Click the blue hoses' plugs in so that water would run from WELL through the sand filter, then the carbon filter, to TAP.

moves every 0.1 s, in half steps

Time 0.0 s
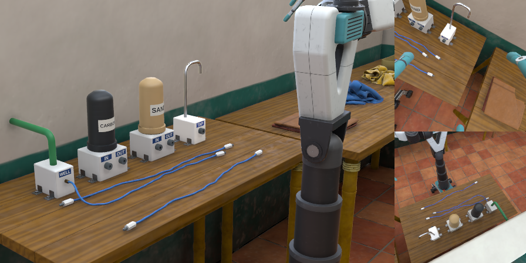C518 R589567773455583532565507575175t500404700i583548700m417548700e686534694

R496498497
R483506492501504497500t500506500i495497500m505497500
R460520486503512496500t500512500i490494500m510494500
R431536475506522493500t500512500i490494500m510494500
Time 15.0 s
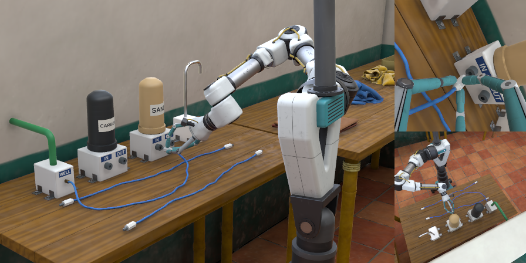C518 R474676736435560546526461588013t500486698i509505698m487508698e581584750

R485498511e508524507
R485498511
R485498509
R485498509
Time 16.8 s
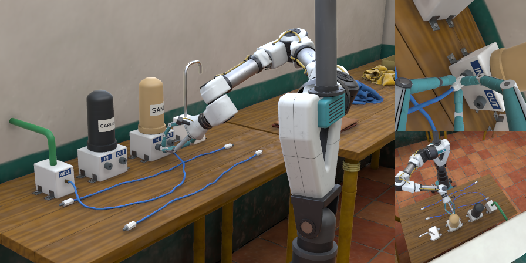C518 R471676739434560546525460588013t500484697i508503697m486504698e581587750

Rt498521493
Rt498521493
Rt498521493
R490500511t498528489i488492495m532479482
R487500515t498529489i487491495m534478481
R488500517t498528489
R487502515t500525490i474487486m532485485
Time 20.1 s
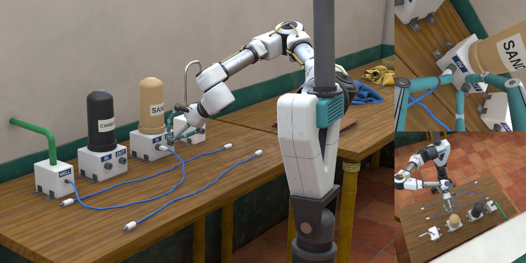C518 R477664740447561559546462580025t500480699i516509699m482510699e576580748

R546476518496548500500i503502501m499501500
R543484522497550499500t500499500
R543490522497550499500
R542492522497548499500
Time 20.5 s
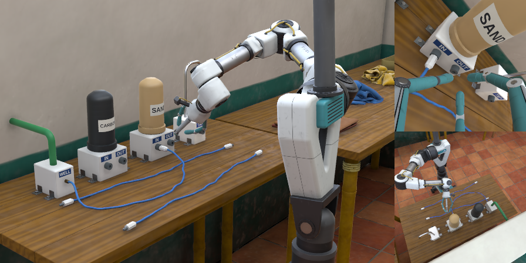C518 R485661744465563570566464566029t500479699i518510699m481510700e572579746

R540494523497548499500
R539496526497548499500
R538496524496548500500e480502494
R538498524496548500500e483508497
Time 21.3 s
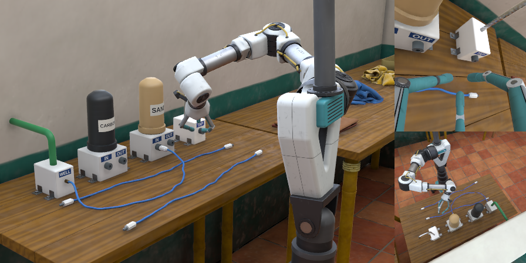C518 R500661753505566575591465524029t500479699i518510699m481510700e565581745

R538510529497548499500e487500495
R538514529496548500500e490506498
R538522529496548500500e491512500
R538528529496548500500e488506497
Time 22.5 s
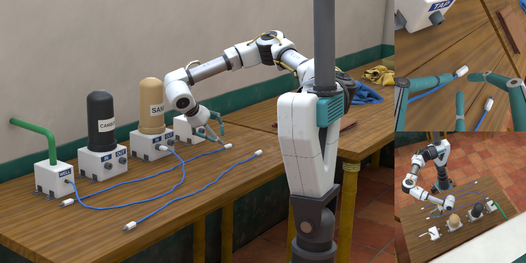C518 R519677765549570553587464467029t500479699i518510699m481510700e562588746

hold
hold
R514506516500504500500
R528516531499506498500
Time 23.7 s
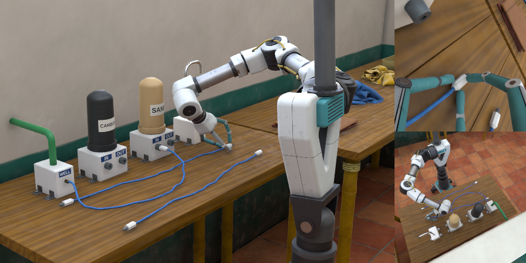C518 R526687774551570550586464463022t500483699i516509699m485509699e567593748

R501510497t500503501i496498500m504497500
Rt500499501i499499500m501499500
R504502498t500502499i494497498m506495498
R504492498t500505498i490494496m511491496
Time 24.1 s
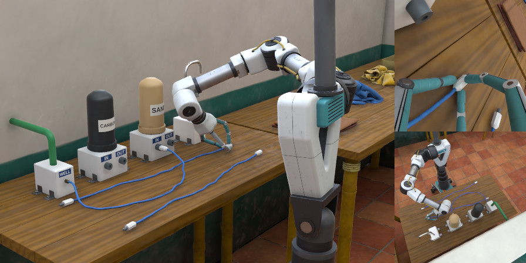C518 R526687774551569551586464463017t500486698i513507699m487509699e567594748

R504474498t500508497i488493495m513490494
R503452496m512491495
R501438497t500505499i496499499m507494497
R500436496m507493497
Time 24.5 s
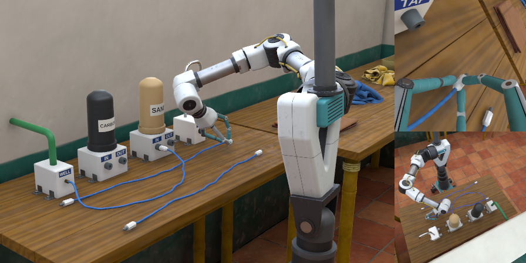C518 R527680774551570550586464463013t500485699i509505697m488509699e569591748

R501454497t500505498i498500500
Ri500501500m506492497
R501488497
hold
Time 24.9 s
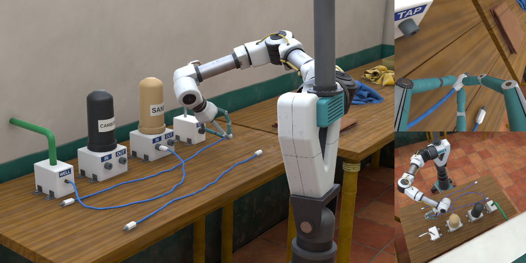C518 R527676774551570550586464463013t500485698i509506697m488509699e570589748

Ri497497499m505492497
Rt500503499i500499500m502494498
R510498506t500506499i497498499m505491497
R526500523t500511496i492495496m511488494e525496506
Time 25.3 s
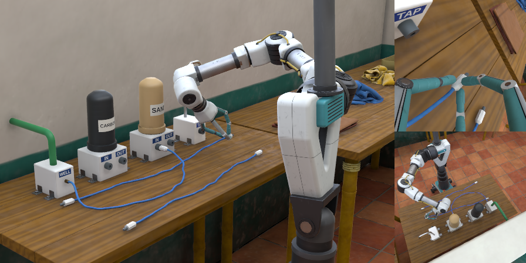C518 R527676774551570550586464463013t500485698i508505697m487508699e570589748

R550502545502498499500t500514495i489494495m515487493
R568504561502494499500m515487493
R578506567503484501500i493496498m515486493
R579506564501470502500
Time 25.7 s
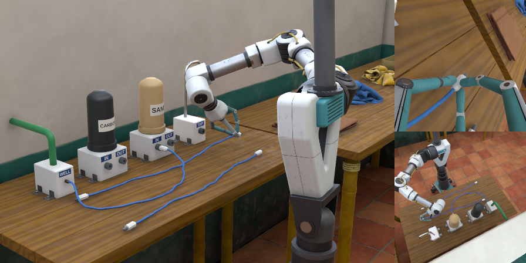C518 R537677785549569553587464467010t500486698i505503696m488508698e580588750

R576506557501460502500
R570506549502454499500e634524507
R567504539502452499500e644538501
R566504528504452498500e653552492
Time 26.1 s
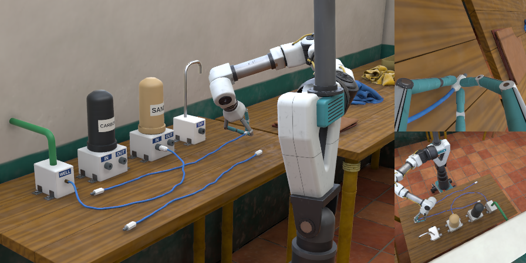C518 R548679794534569564593464490010t500486698i505503696m488508698e602590752

R560500509504452500500i494496497m515485493e651554482
R547498482504452500500e640554474
R525494459503452501500e621550470
R504492447503452501500
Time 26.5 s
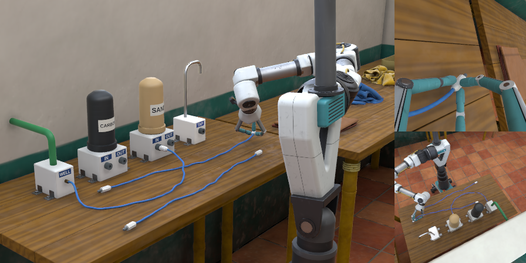C518 R554679792515568572592464515010t500486698i505503696m488507698e625599749

R488490446503452501500m514484492
R477488447503452501500
R472486449502452499500
R469486453502452499500
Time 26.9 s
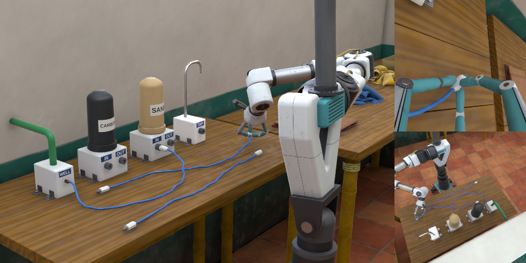C518 R549677784495567574585464538010t500486698i505503696m487507698e636604744

R465488454503452501500
R464488457503452501500
R462488458503452501500t499514495i495497498m515484492
R460488462503452501500
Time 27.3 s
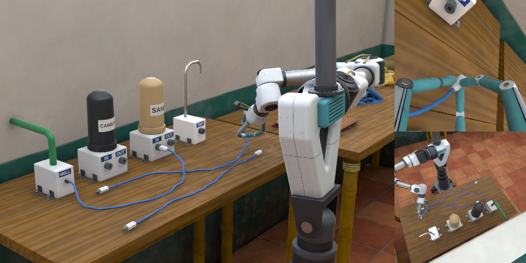C518 R542676778476566571572464559010t500486698i505503696m487507698e644608740

R452488465503452501500
R449490471503450501500
R441492483503450501500
R436496501503452501500t499514495i496497498
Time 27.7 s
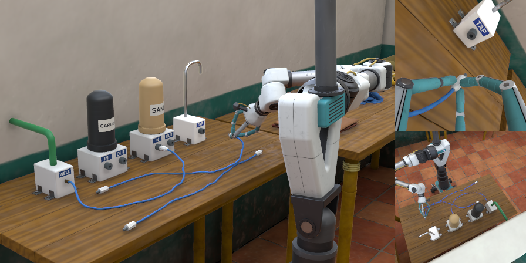C518 R532675773457565562553463576010t500486698i505503696m487507698e650610737

R433498518503454501500
R435504535501456502500
R442506541501466502500
R450504539501478502500t499514495i497497499m515483492
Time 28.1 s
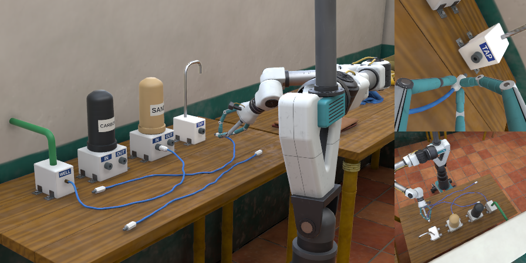C518 R521676778444565552536462586010t500486698i505503696m487507698e649610737

R463502529
R476498516
hold
R497496499
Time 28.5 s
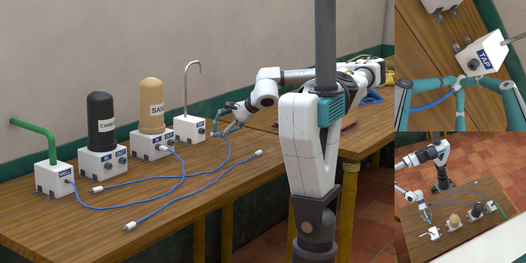C518 R517676781442565550533462587010t500486698i505503696m487507698e645608740

hold
hold
R492498502504494505500t499515495i498498499m516482491
R486498507506490508500
R483498510506490508500
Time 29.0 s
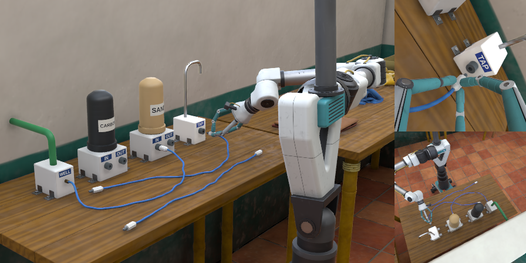C518 R515676782439562550531461587010t500486698i505503696m487507698e645608739

R483498510504494505500
R483498510
R483496510
R484496512
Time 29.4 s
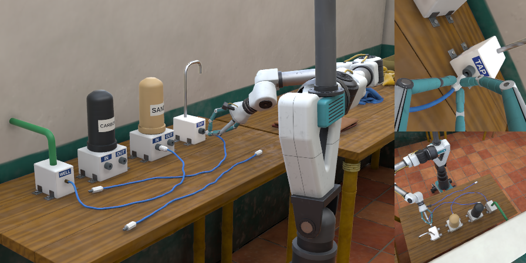C518 R512676784437561549530461587010t500486698i505503696m487507698e643607741

R485496511
R485496511
R482498513t499517494i496497498m519482490
Rt499519493i493495497m522481489
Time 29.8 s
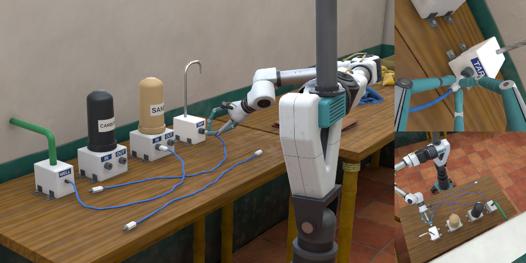C518 R511676785438561549530461587010t500485698i504502695m486505698e642607742

R485498511i484492492m526488489
Ri485492493
hold
hold
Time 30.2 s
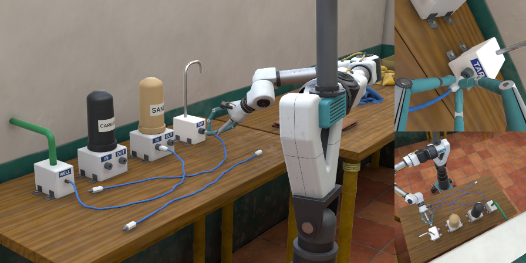C518 R511675785438561549530461587008t500485698i503501694m487505697e641606742

R496500506
R502500499
R508500494
R514500487
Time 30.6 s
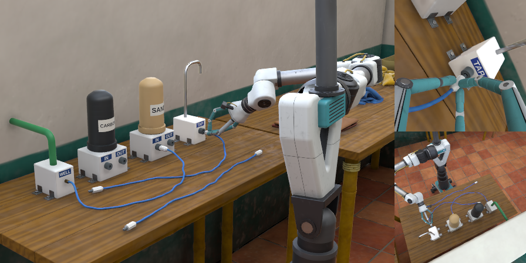C518 R512675785437561549530461587007t500486697i503501694m488507698e642607741

R520500482
R523498478i485491493m524484489
R518496483t500510497i492496497m515486493
Rm514486493
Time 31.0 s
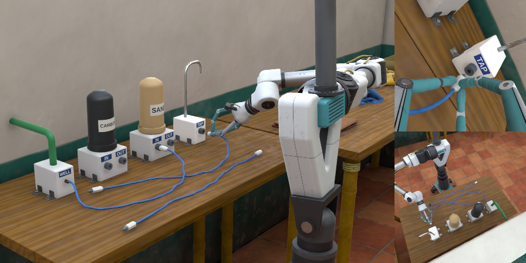C518 R514676782437560549530461587008t500486698i503502695m488508698e646608739

Rt500511497
Ri492497497
hold
hold
R494500501506502508500
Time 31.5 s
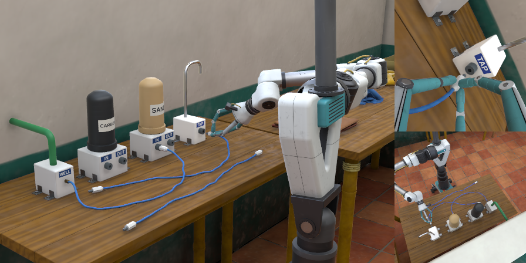C518 R515676782437560549530461587008t500486698i503501695m488507698e646608739

R486502507511502515500m515486493
R482502509510502513500
R481498511
R483496510i492498497m515485493
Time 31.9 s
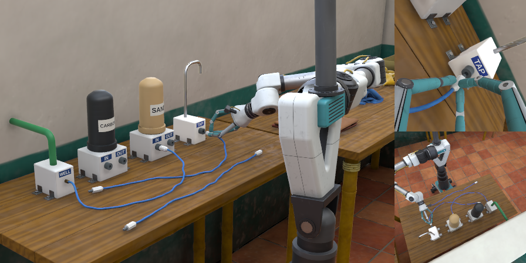C518 R512676784434554553534458585008t500486698i502501695m488507698e645608740

R484496512
R482496513t500515495i491497497m519485491
R481496516t500517494i490495496m523485489
Rt500520493i490495496m528485487
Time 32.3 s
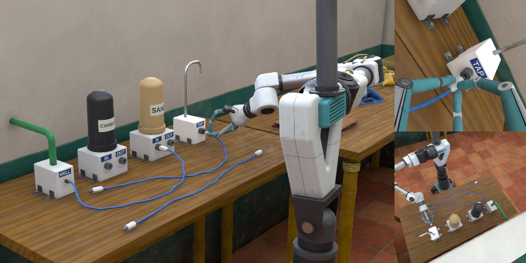C518 R511676784435554553534459585009t500485698i499501693m484502698e643607741

R485498516i490493495m529490489
Rt500519493
hold
hold
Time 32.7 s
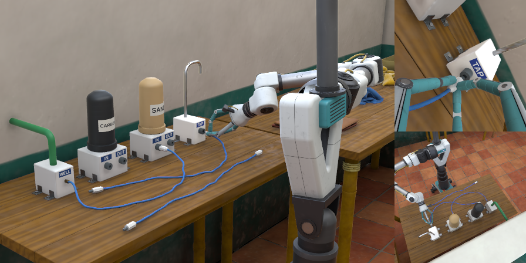C518 R511676784435555552533459585009t500486697i498501692m484502698e642607741

R493500508
R499500503
R507500497
R513498490
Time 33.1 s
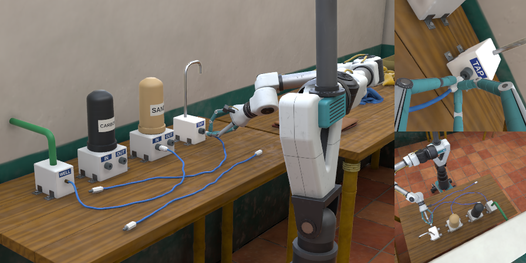C518 R511676784435554553534458585007t500486697i499502693m485505698e643608741

R517498485i488491494m526487489
R521498479t500517494i486491493m523484489
R518496483503500501500t500510497i492496496m513486493
hold
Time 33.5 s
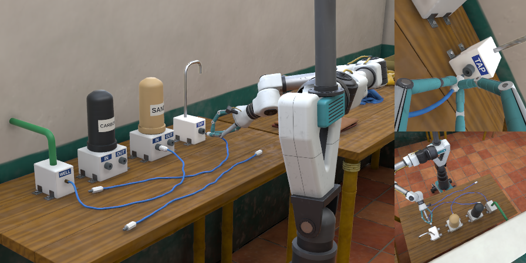C518 R514676783434554553534458584006t500486697i501501694m487507698e647609739

Ri492497497
R500496496500500500500i493497497
R500496496
hold
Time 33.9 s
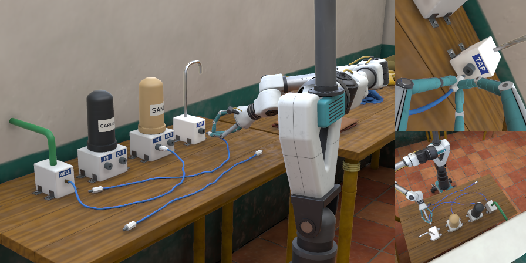C518 R515676782434553553534458584007t500486698i500501694m486506698e647609738

R499494498499498498500i493498497m514486493
R496490500496496495500
R493486503496496495500
R489488505496496497500
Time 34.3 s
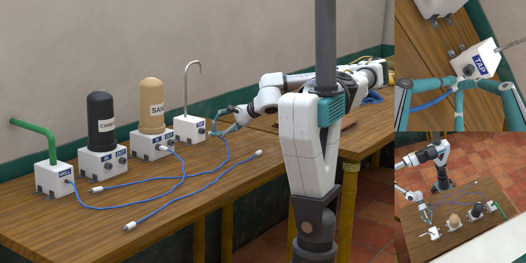C518 R514675782434555552533458585008t500486698i500502694m485505699e647609738

R487492506
R486496509
R485498509m515486493
R485498509
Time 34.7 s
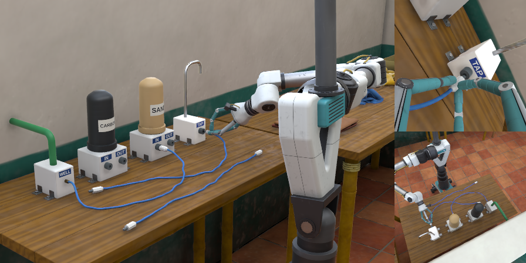C518 R512674784434556550531459586008t500486698i499502693m485505699e645608740

R485496509
R486496509
R487496510t500514495i496495498m524493491
Rt500517494i494494497m528493489
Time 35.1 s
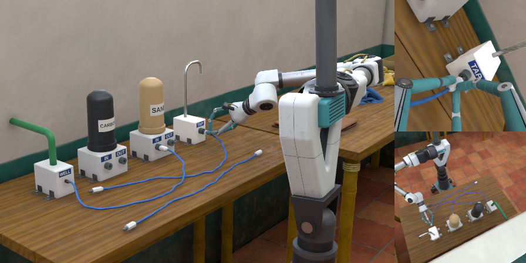C518 R510674785434556550531459586011t500485698i497500692m482501699e643607741

Rt500519493i492494496m530492488
hold
Ri492494497
hold
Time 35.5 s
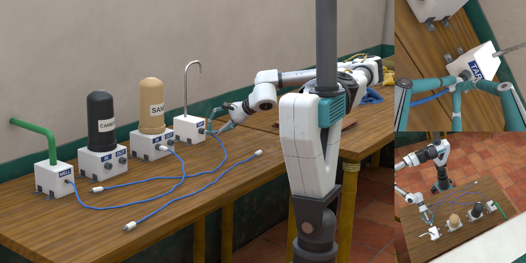C518 R510674785434557550531460586010t500486697i497500692m483501698e643607741

hold
R499498503
R505498497
R514498491
R518498487
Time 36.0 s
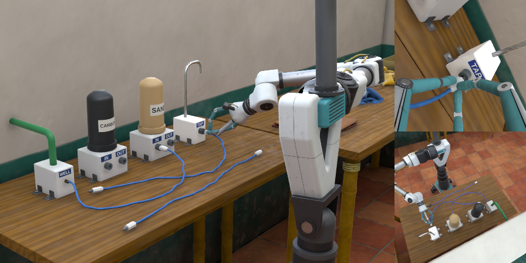C518 R511674785434556550531459586007t500487697i499501693m486505698e644608740

R522498481
R524498475t500509498i498497499m515490494
Rt500510498i497498499m511488495
R509498487t500494503i515509507m492499503
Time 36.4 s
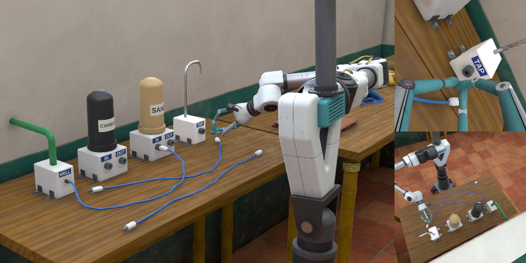C518 R514674782434556550531459586001t500491697i497498693m497508696e648609738

R504496494t500496503m492499503
hold
hold
hold
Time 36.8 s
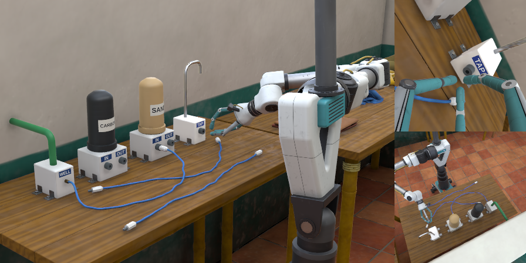C518 R515674782434556550531459586013t500487700i511507699m489506699e648609738

R500498496500502500500
R504500494496514497500t500494499i505503500m494503500
R505500491494528496500t500492499i507504500m493504500
R506500490493538494500t500493500
